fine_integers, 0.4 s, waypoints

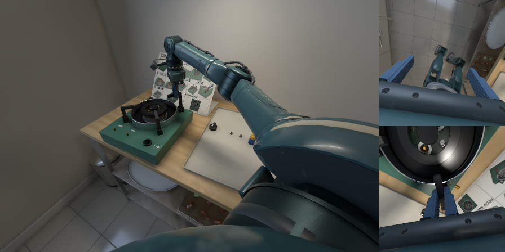R 600 -407 1015, 1 3 -100, 93 -38 0, 11. L 310 251 1210, 0 0 -100, 34 -94 0, 110. Base. Head -41 40. Camera 94 -56 1335, 58 -50 -64, -65 -76 0
60009,-40655,101482,-25911,-17446,-458,1146,30953,25085,121019,-30919,-5424,-63,11000,0,0,0,-7134,6971

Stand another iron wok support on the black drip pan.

60014,-40697,99269,-25906,-17433,-514,45,30934,25102,121021,-30920,-5424,-67,11000,26,3,-1,-7132,6970
